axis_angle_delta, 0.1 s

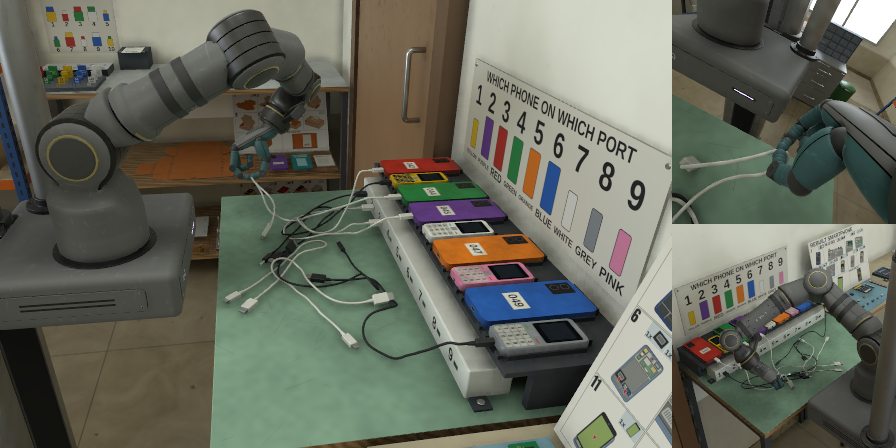R 281 209 81, -1 -38 -92, -100 3 0, 0, tips 15 32 90, 16 42 91, 6 38 53. Base. Camera 297 -776 502, 14 88 -46, 99 -15 1

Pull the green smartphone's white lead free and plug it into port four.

position: -0.1 2.2 -2.4; rotation: 0.42 -0.20 -0.88 1.0; thumb: 0.1 0.8 -0.5; index: 0.2 -0.8 -0.5; middle: 0.0 0.0 0.0
base: 0.0 0.0 0.0
